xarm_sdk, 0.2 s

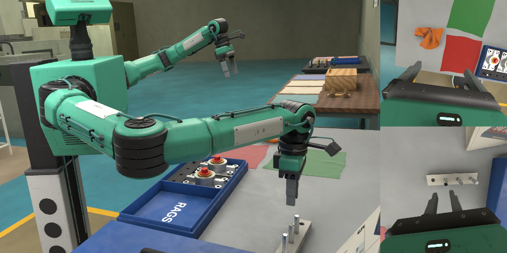R 673 -343 110, -1 1 -100, -37 -93 0, 30. L 562 403 331, 24 -9 -97, -33 -94 0, 110. Base. Camera 508 -1120 526, -9 96 -27, 99 8 -7
right.set_servo_cartesian([673.3, -343.4, 109.5, 180.0, 0.9, -21.5])
right.set_gripper_position(231)
left.set_servo_cartesian([562.0, 403.3, 331.2, 179.9, -14.8, -19.5])
left.set_gripper_position(850)
base.move(0.0, 0.0, 0.0)

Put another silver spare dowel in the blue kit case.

right.set_servo_cartesian([682.1, -357.8, 94.5, 179.9, 0.5, -21.5])
left.set_servo_cartesian([562.0, 403.3, 331.1, 179.9, -14.8, -19.5])
